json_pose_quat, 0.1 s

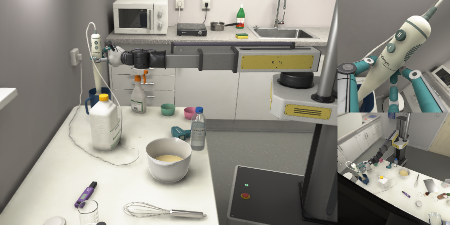R 944 137 313, 95 -30 -7, -29 -95 10, 30, tips 0 -48 146, 0 7 145, -11 6 142. Camera 219 1550 746, 24 -87 -42, -96 -27 1
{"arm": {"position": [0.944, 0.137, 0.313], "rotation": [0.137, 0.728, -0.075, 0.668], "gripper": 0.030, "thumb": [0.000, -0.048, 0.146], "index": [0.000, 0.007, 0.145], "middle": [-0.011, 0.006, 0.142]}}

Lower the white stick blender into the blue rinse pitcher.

{"arm": {"position": [0.944, 0.137, 0.290], "rotation": [0.137, 0.722, -0.077, 0.674], "gripper": 0.014, "thumb": [0.000, -0.014, 0.137], "index": [-0.026, -0.015, 0.116], "middle": [0.011, -0.007, 0.125]}}
